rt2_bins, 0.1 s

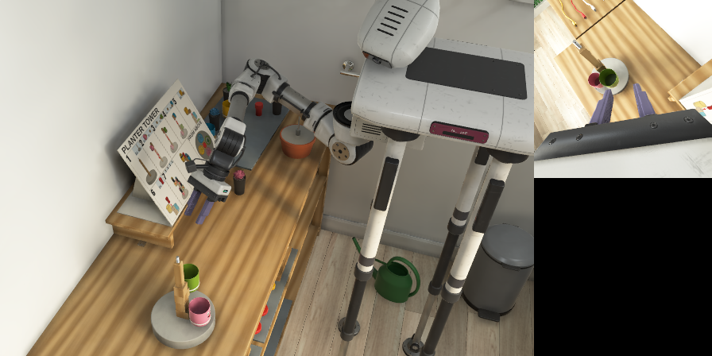R 594 370 1063, 27 53 -81, 89 -45 0, 36. Base. Camera 129 1384 2164, 19 -73 -66, -96 -29 4

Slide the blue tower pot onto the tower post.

0 130 114 135 127 129 113 171 128 128 128
